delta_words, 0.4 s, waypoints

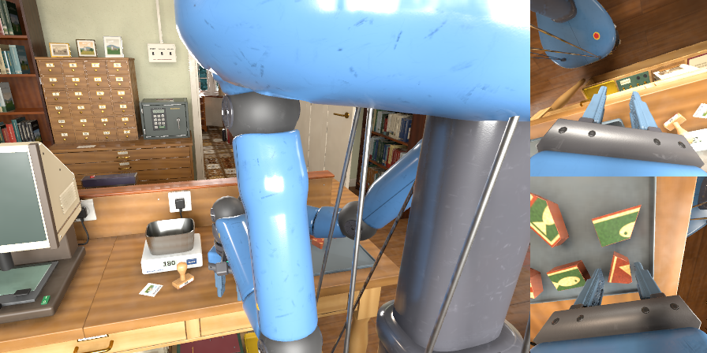R -43 613 863, 0 100 0, 28 0 -96, 54. L -84 548 662, 0 100 0, -97 0 25, 42. Base. Camera 642, 0 34 94, 100 0 0

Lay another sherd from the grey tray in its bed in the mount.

R right 0 close 45 L right 0 open 29 B500500500
